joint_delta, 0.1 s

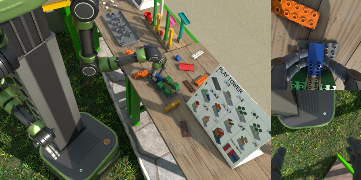R joints 1 -45 112 -1 -107 -1, 72 -222 644, 0 0 -100, 100 0 0, 126, tips 0 -75 146, 12 74 147, -12 74 147. L joints 40 -11 118 -22 -77 -144, 323 475 793, -2 -5 -100, 23 97 -6, 25, tips 0 20 144, 12 -22 146, -12 -22 146. Torso joints 587. Base. Camera 823 -417 1942, -37 50 -79, 80 60 0

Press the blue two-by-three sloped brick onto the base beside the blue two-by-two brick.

R499500500500500501500i500500500m500500500 L499499490499512505485t500474488i500525489m500526489 B500500500
